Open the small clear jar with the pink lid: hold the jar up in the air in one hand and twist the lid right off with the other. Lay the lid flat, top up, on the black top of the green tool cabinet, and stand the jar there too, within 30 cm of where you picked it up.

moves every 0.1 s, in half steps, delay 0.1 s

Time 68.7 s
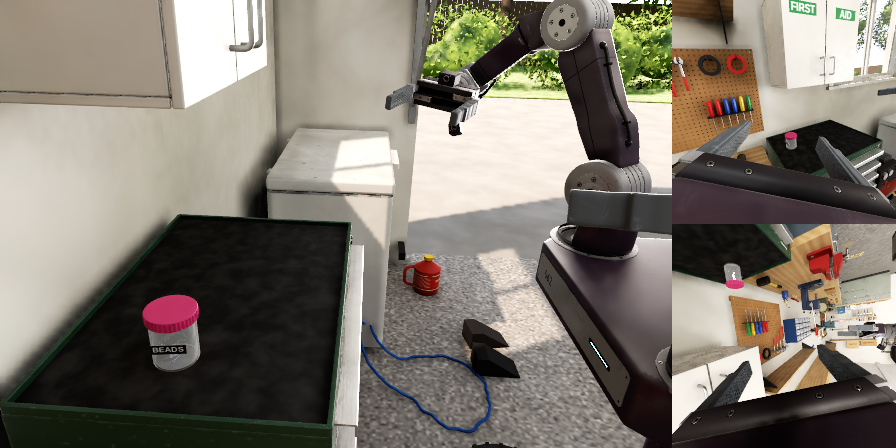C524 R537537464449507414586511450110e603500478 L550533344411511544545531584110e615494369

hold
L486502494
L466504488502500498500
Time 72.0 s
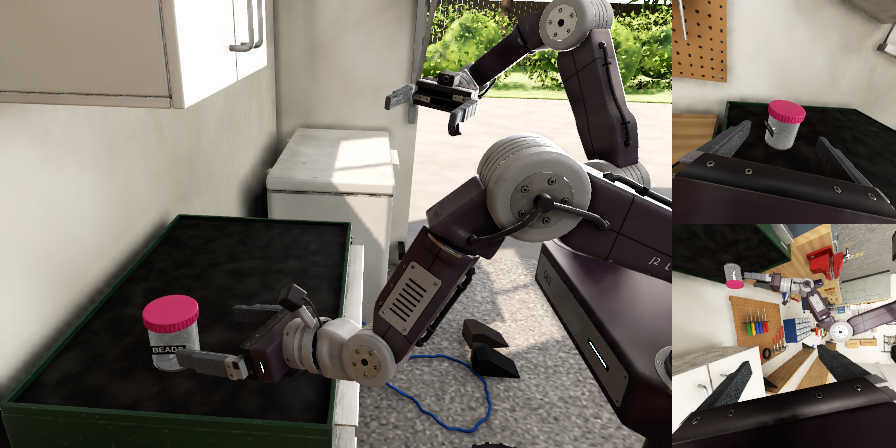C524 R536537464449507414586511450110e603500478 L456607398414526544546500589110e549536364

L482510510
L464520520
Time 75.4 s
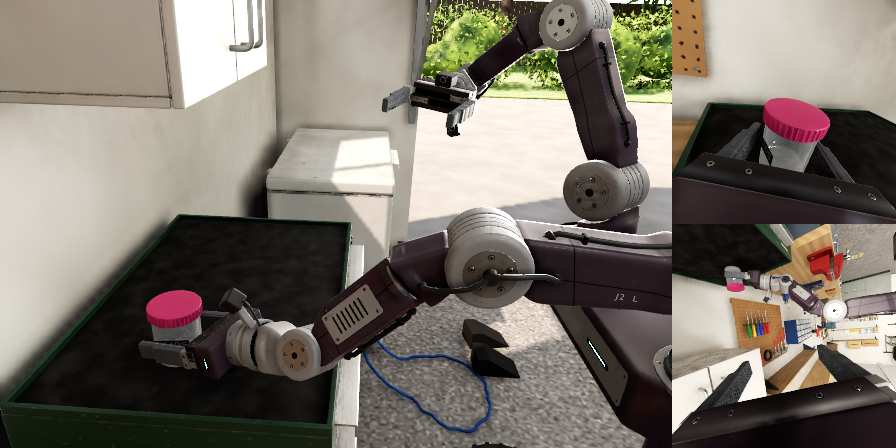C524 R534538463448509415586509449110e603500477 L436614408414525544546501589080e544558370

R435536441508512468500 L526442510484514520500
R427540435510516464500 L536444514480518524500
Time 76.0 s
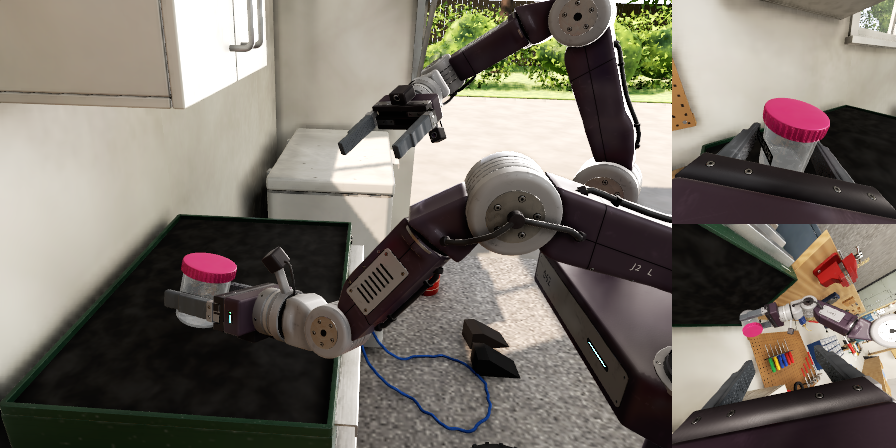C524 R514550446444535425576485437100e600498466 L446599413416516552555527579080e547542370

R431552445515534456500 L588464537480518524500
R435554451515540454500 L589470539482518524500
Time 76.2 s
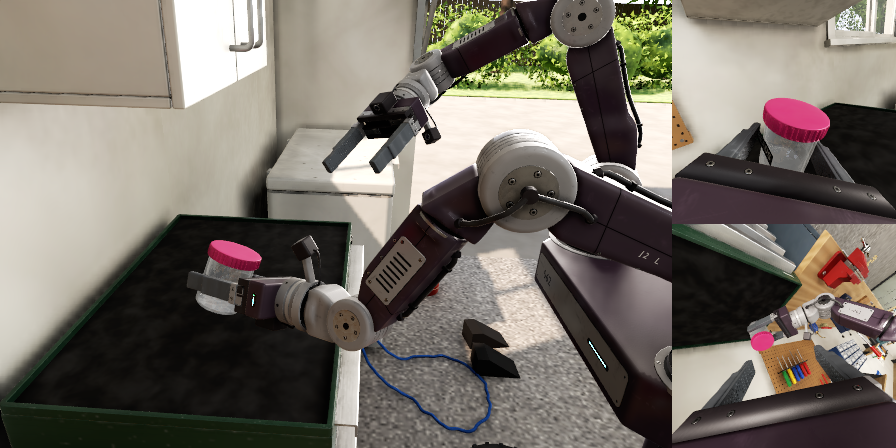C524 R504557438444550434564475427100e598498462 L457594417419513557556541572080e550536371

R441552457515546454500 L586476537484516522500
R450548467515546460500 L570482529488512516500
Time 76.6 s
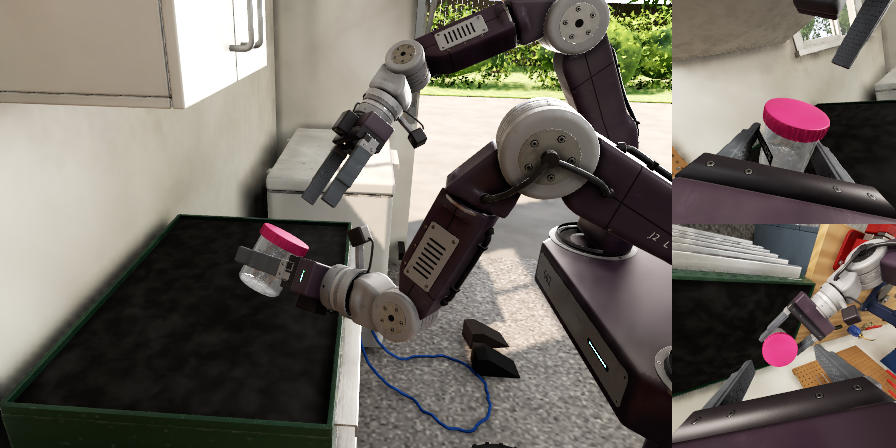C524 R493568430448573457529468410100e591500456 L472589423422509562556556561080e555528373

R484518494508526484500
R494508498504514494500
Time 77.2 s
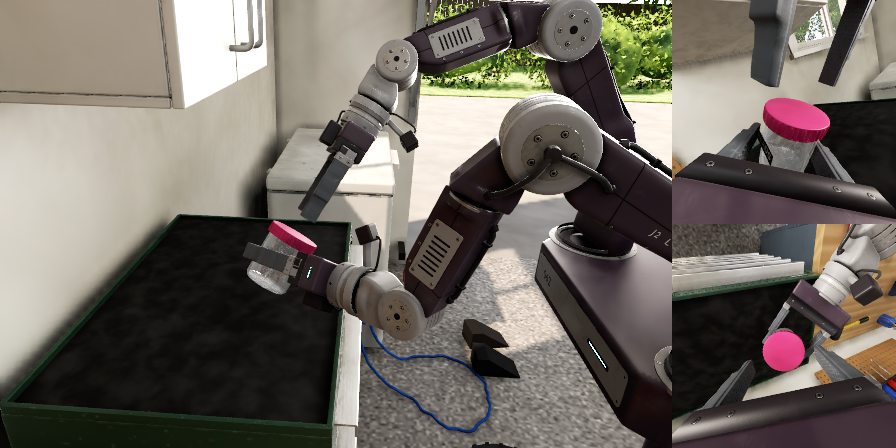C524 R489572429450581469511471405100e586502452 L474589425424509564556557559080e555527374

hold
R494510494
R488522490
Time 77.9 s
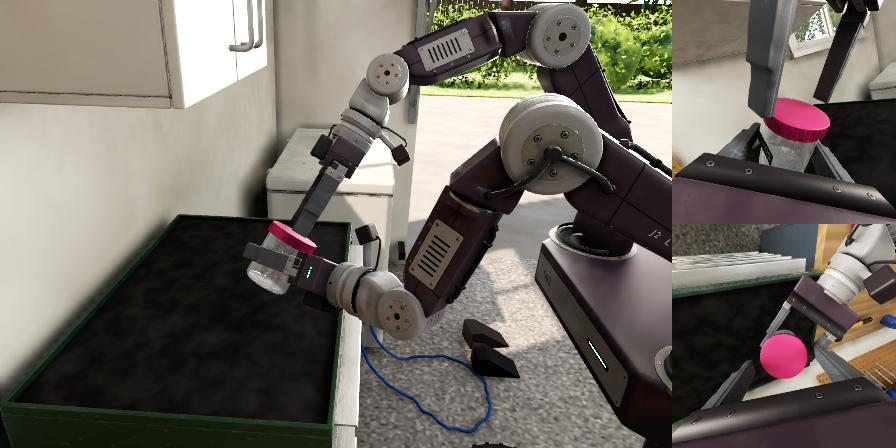C524 R486578426450581469511471405100e581505451 L474589425424509564556557560080e555527374

R490514492
R496510494
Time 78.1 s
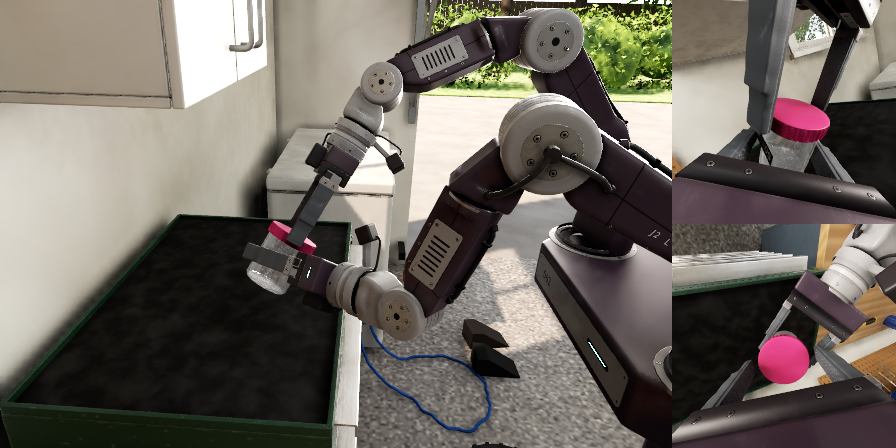C524 R484581425450581470511471405100e579506450 L474589425424509564556557560080e555527374

R500504498
hold
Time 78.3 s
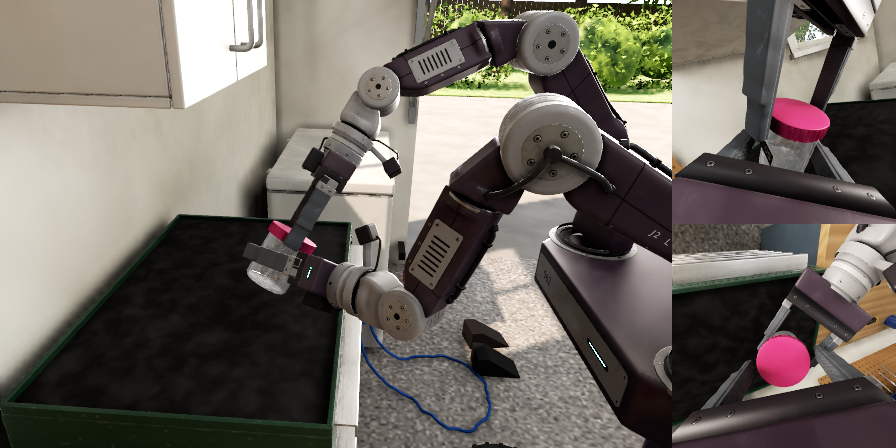C524 R483582424450581470511471405100e578507450 L474589425424509564556557560080e555527374

hold
R502498500500500500460
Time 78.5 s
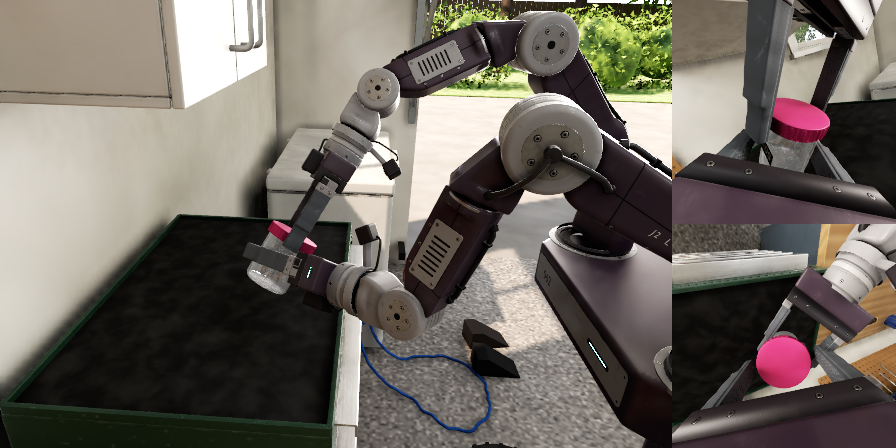C524 R483583424450581470511471405100e578507450 L474589425424509564556557560080e555527374

R502498500500500500460
R502498500500500500460
R502498500500500500460
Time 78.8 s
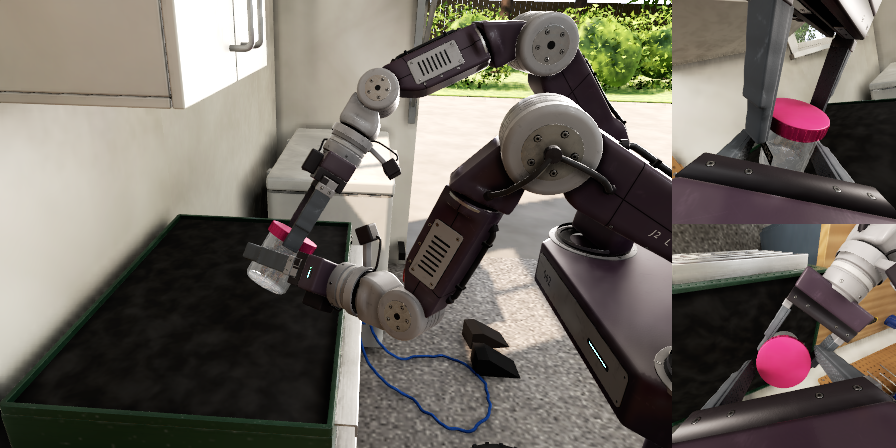C524 R483583424450581470511471405089e578507450 L474589425424509564556557560080e555527374

R502498500500500500490
R504498500500500500490 L502498500500500502500
R504498500500500500490
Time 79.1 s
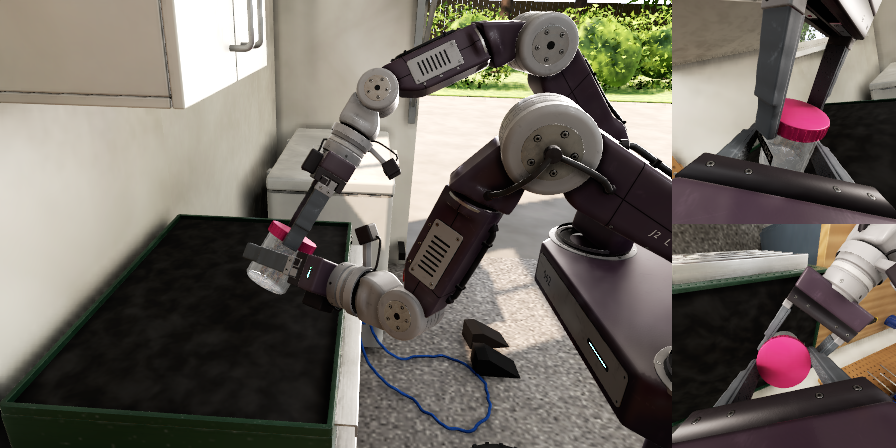C524 R483583425450581470511471405079e578507450 L474589425424509564557557560080e555527374

hold
hold
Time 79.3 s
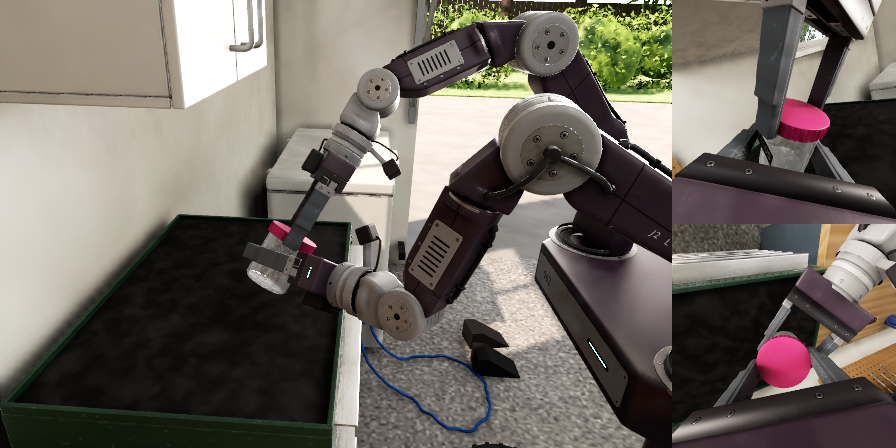C524 R483583425450581470511471405079e578507450 L474589425424509564556557560080e555527374

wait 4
R506496498
hold
hold
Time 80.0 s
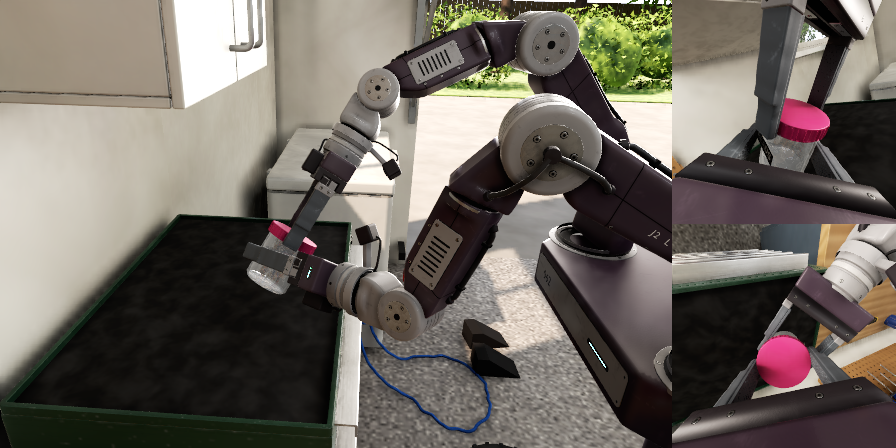C524 R483583425450581470511471405079e578507450 L474589425424508564556557560080e555527374

L502498500
hold
hold
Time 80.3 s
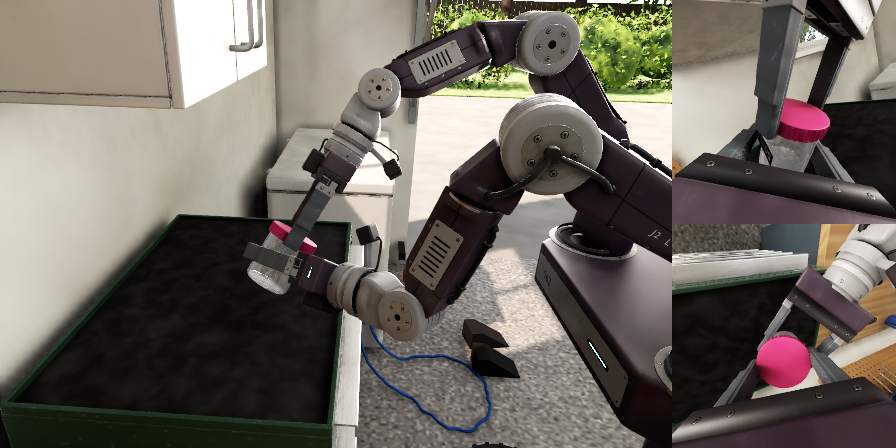C524 R483583424450581470511471405079e578507450 L474589424424509564556557560080e555527374

R504496500506488504500
R504496500516472510500
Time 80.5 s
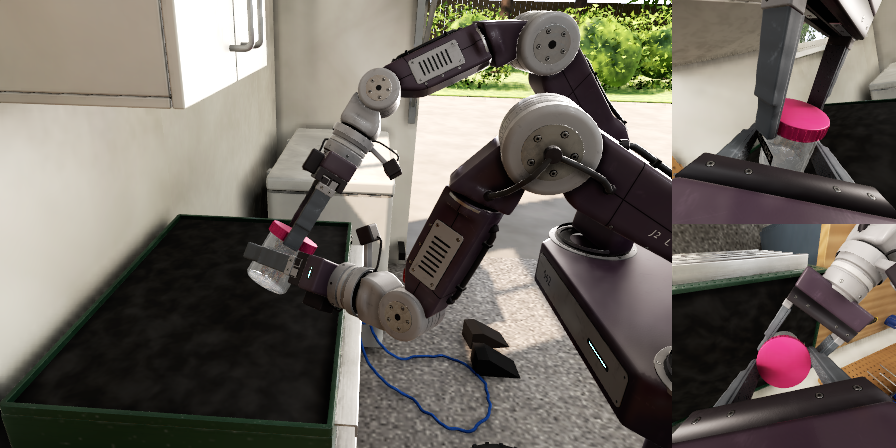C524 R483582424450581470511472405079e578507450 L474589424423508564556557560080e555527374

R506498500530450518500
R506498500542432525500
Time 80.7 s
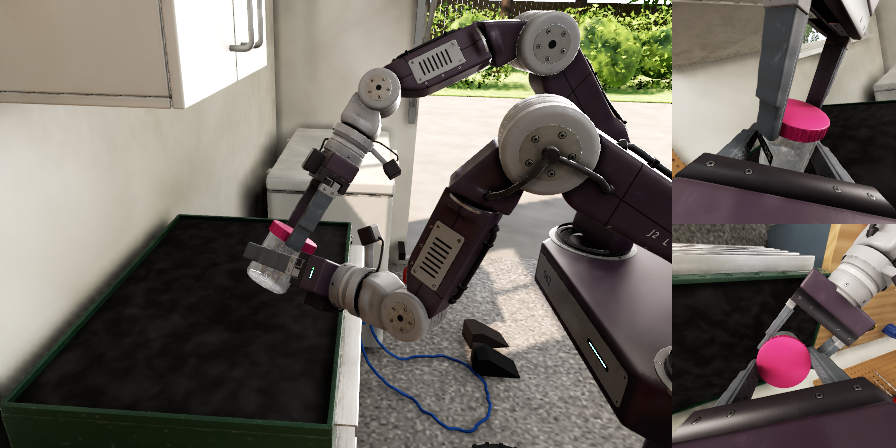C524 R483582424450581470518476405079e578507450 L474589424422507562554557561080e555527375

R504498500552418529500
R504496500556410533500
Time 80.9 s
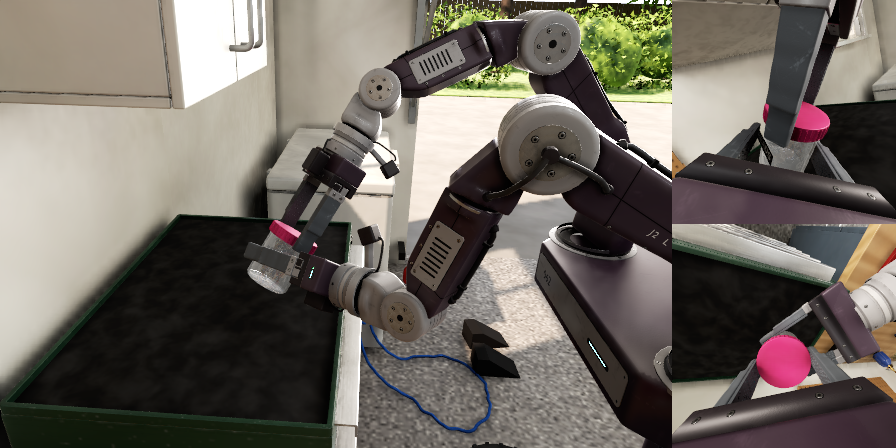C524 R483582425450581470548497412079e578507450 L474589425423508563555557561080e555527375

R504496500556408533500
R504496500556410533500
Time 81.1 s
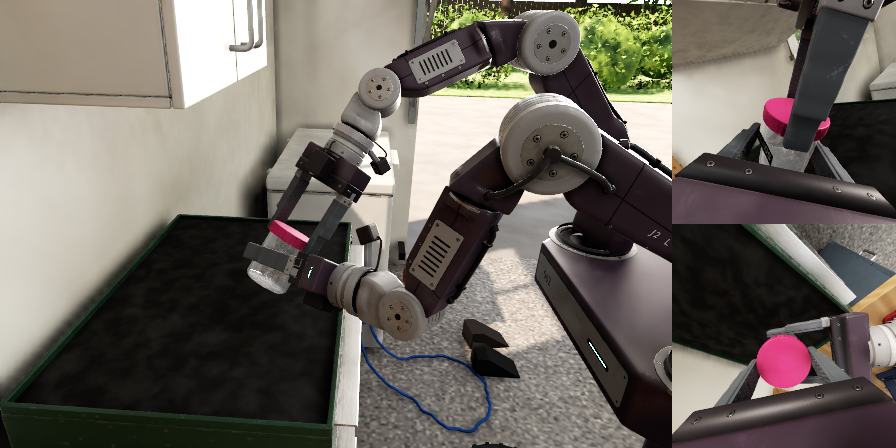C524 R483582424450581470573520434079e578507450 L474589425424508564556557560080e555527374

R504496500556410533500
R504496500556410533500
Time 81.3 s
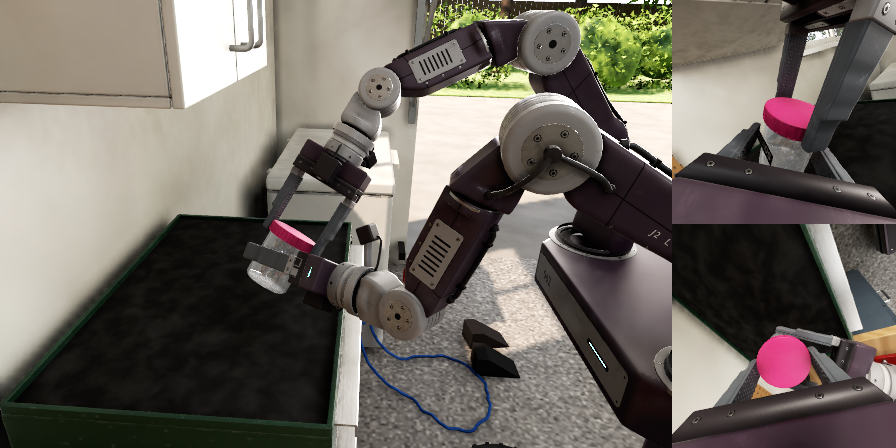C524 R483582424450581470585540467079e578507450 L474589425423508564556557560080e556527374

R504496500556410533500
R504496500556410533500
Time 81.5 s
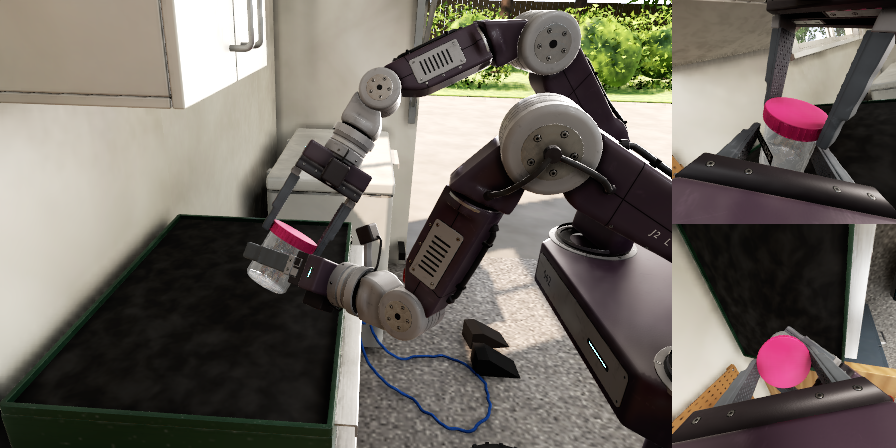C524 R483582424450581470584554505079e578507450 L474589425423508564556557560080e556527374

R504496502556410533500
R504496502556410533500
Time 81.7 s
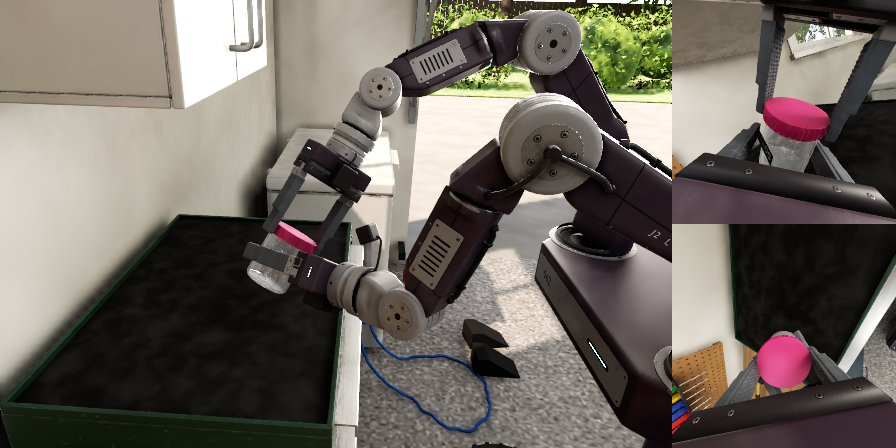C524 R484582424450581470569558542079e578507450 L474589425423508564556557560080e555527374

R504496502556410533500
R504496500556410533500
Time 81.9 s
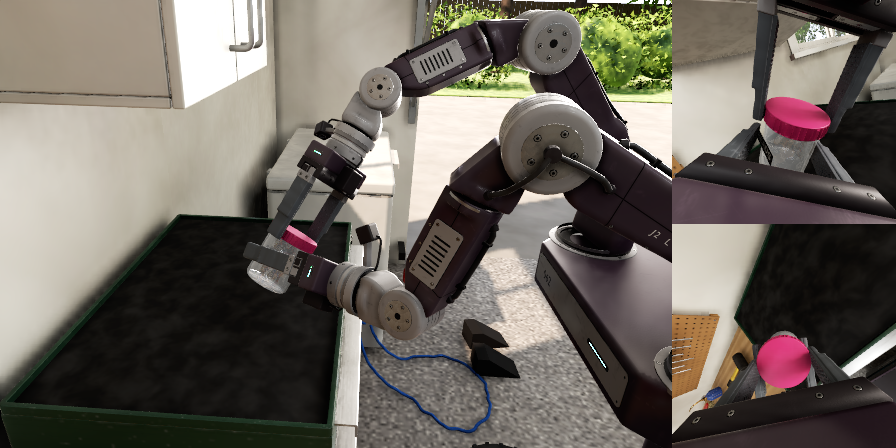C524 R484582425450581470543554573079e579507450 L474589425423508564556557560080e556527374

R502496500556410533500
R502496500556410533500
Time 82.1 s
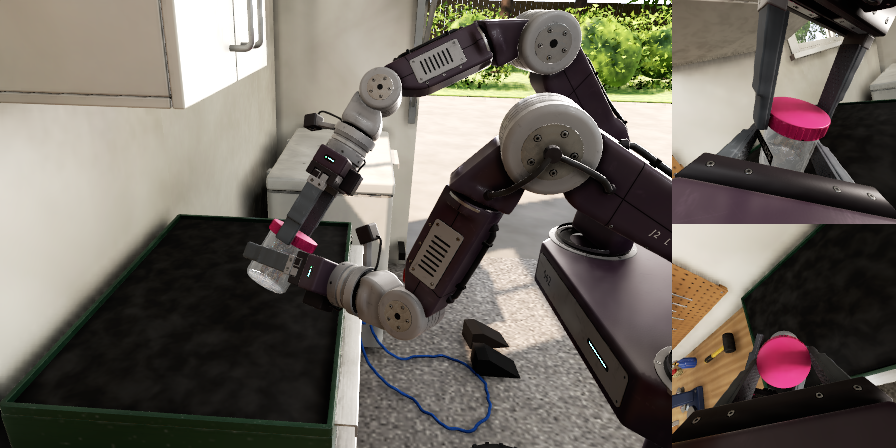C524 R484582425450581470510540591079e579507450 L474589425423508564556557560080e556527374

R504496500556410533500
R504496500556410533500
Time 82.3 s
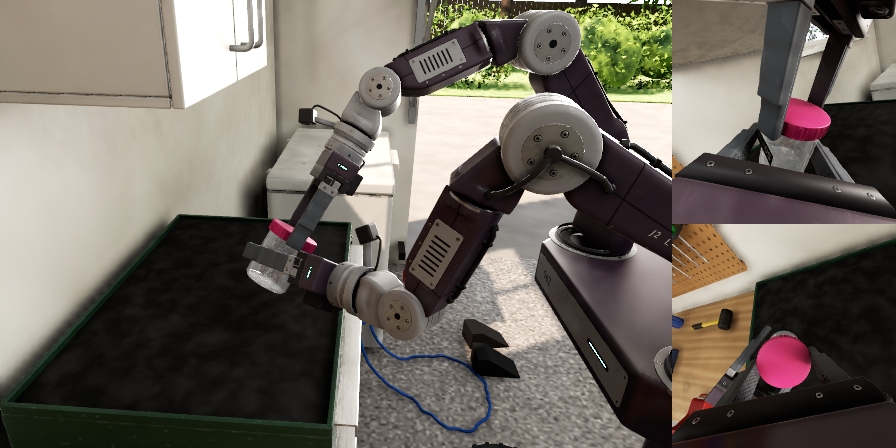C524 R484582425450581470475520595079e578507450 L474589424423508564556557560080e556527374

R504496500556410533500
R504496500554410533500
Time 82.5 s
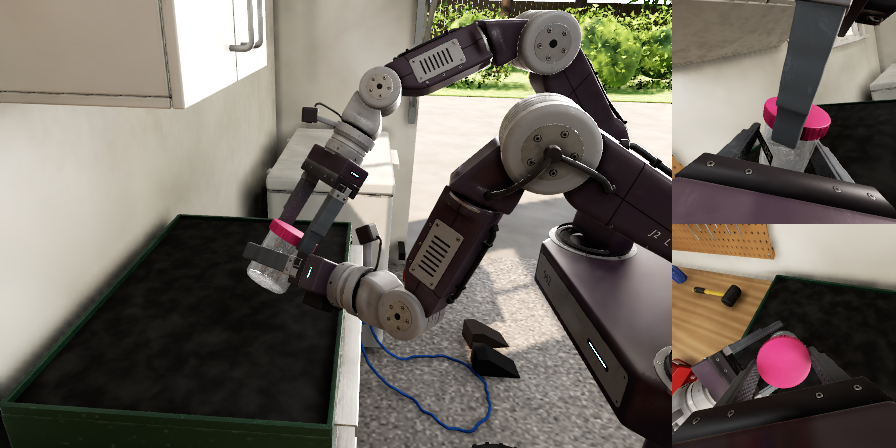C524 R484582425450581470444497583079e578507450 L474589424423508564556557560080e556527374

R504496500554410533500
R504496500554414533500
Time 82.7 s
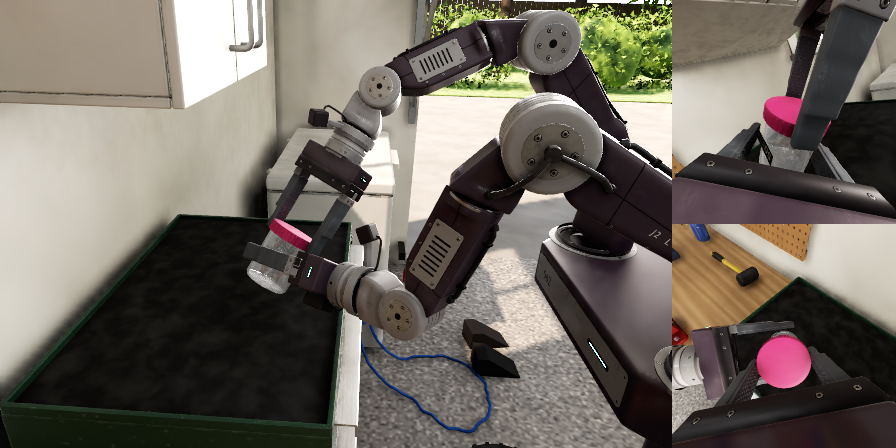C524 R484582425450581470423474558079e578507450 L474589424423509564556557560080e556527374

R504496498546426529500
R504496498534442520521 L502500500
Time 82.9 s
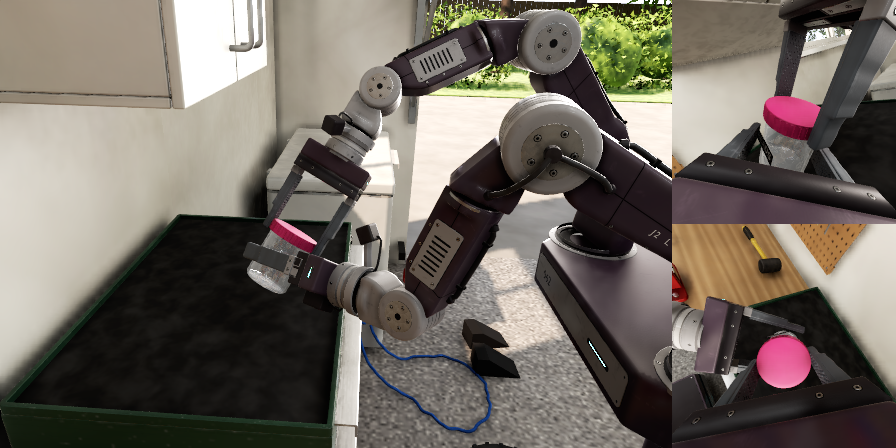C524 R484582425450581470414456526079e579507450 L474589424423508564556557560080e556527374

R504496498520468512500
R504496500506488504500
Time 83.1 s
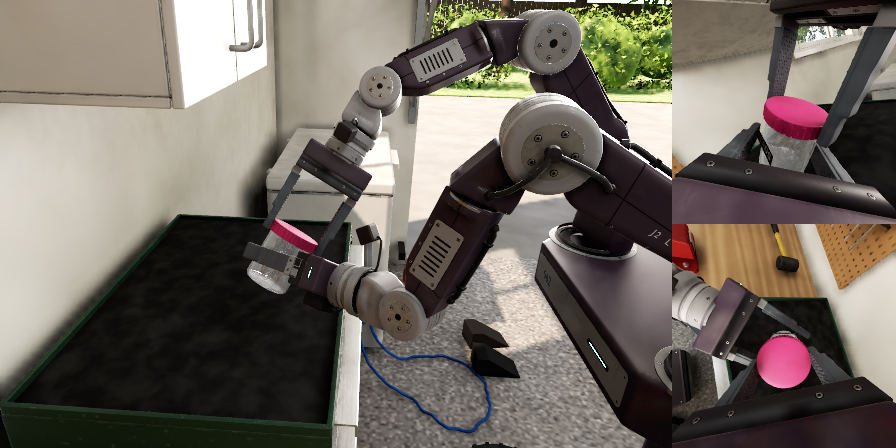C524 R484582425450581470414450508079e579507450 L474589424423508564556557560080e556527374

hold
R502500500498502498500 L502498500500500498500
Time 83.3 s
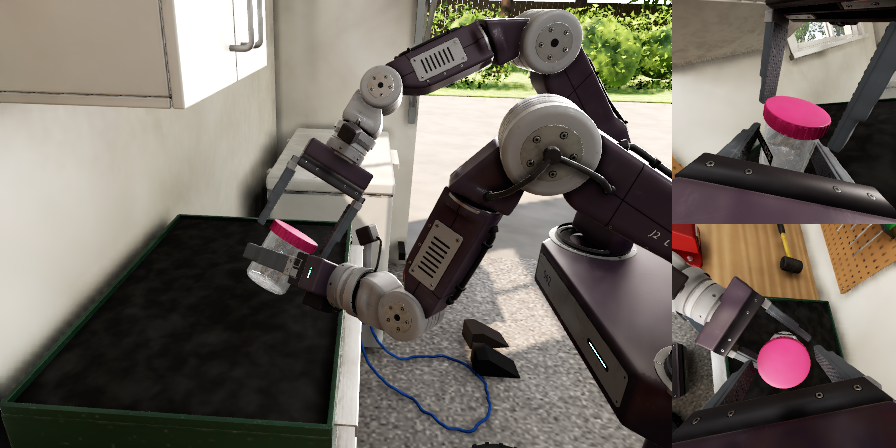C524 R484582425450581469414448502100e579506450 L474589424424508564556558559080e555527374

R502500500492516494500 L506506502506500492500
R502498500482530490500 L510514502510500482500
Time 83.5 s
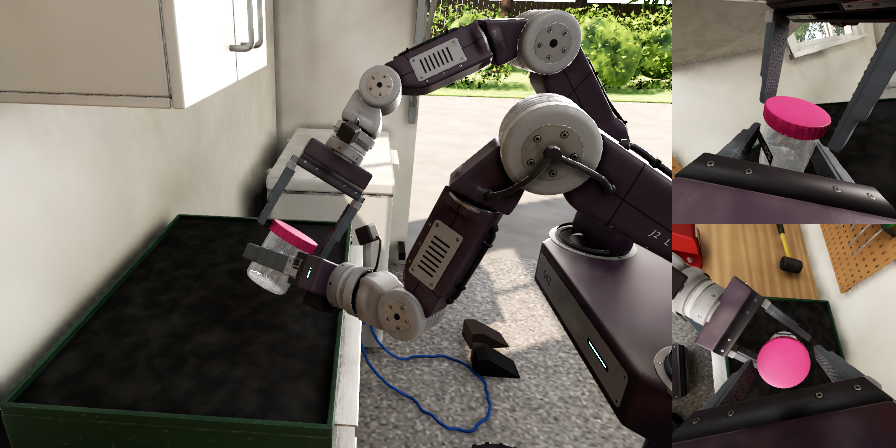C524 R484582425450581469414449503100e579507450 L474589425424509564556557559080e555527374

R504498498474542484500 L512520504516500474500
R504498500468552482500 L514522506518500468500
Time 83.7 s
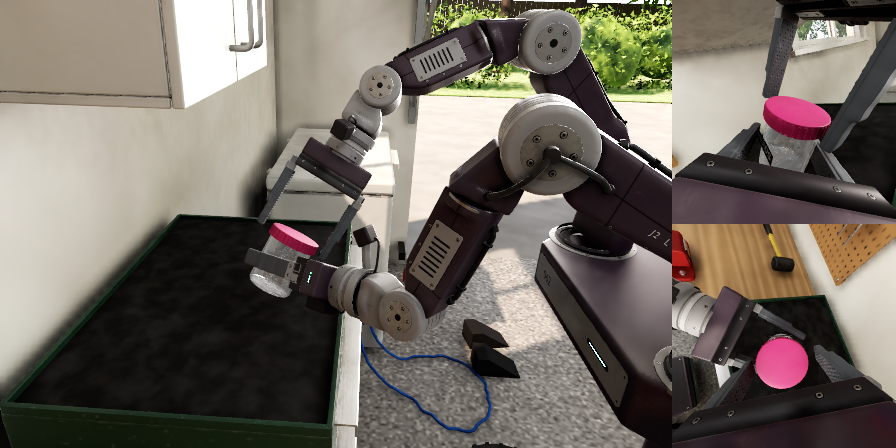C524 R484582425450581470413452515100e579507450 L475591425424511564560551562080e555527374

R502498500466556480500 L516520508518500466500
R502498500464556480500 L518514508520500466500
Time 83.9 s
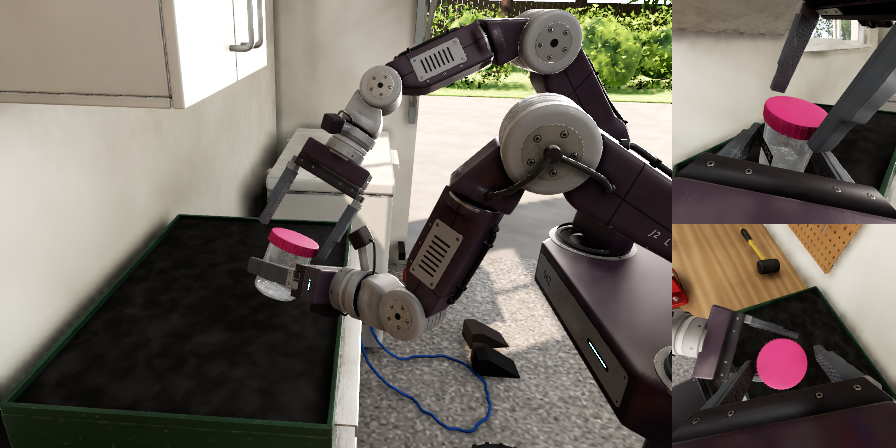C524 R484582425450581470417464542100e579507450 L476594426426516565566537565080e556527374

R502498500464556480500 L518506508520500466500
R502498500466554480500 L518502508520500466500
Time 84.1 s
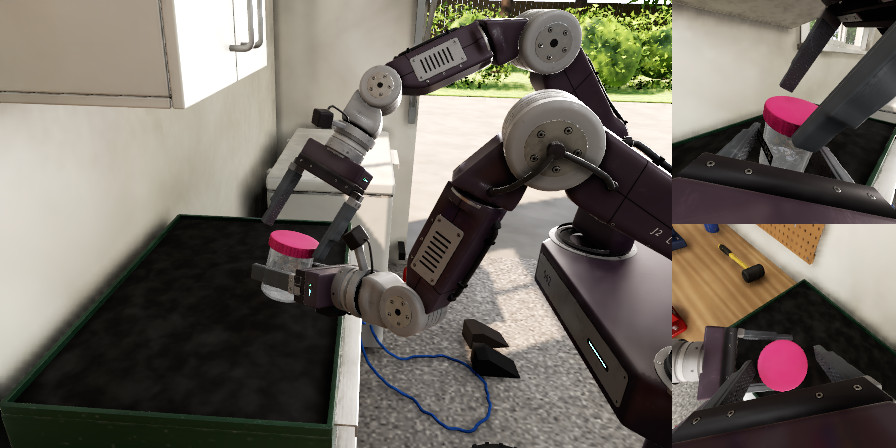C524 R484582425450581469425477562100e579507450 L478596427428520567570523568080e556526374

R502498500472548482500 L516498508516500470500
R504500498478538486500 L514496506512500478500
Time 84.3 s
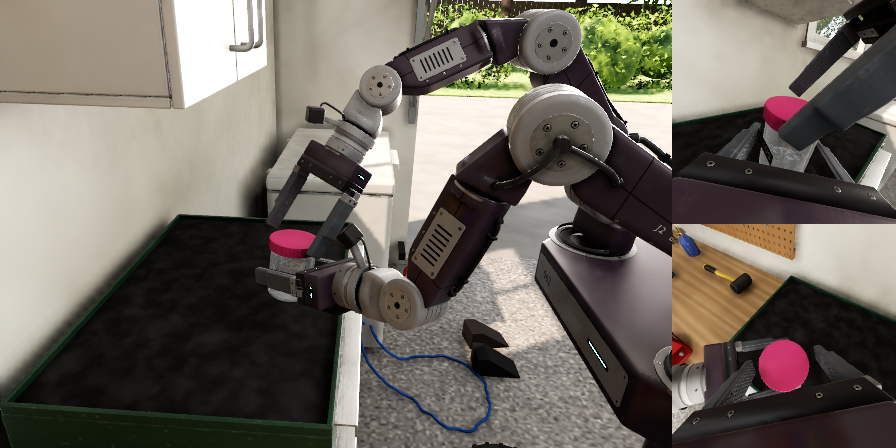C524 R484582425450581469435488575100e579507450 L479596427430523568571512569080e557524374

R504498498486522492500 L508496502506500488500
L504496500
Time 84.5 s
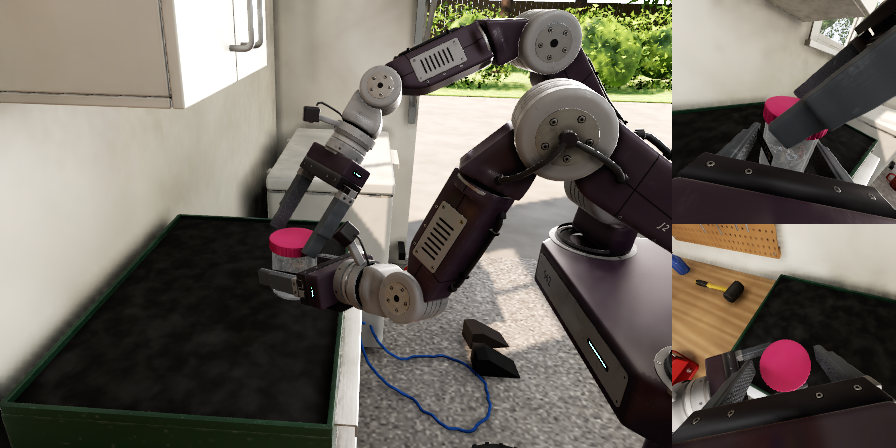C524 R484582425450581470448499585100e579507450 L481596428433526569572501569080e558523373

hold
hold
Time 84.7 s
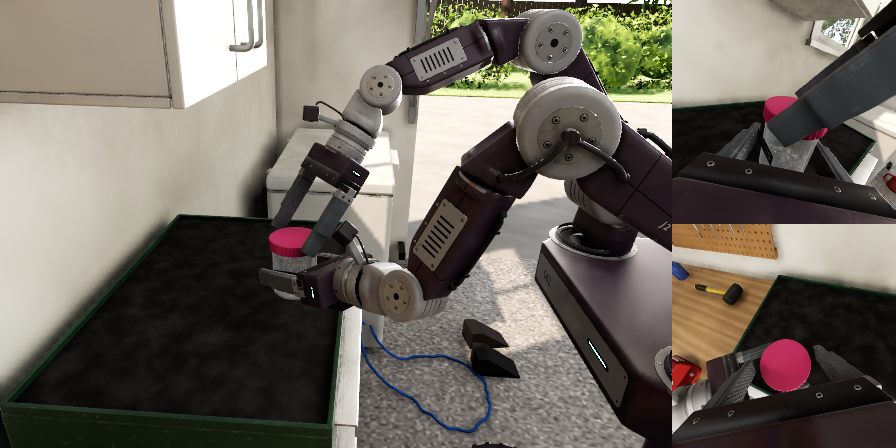C524 R484582425450581470449501586100e579507450 L481596428433527569572501569080e558523373

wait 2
R500500500500500500460 L502498500502500500500
R498502498500498500460 L502498500502502500500
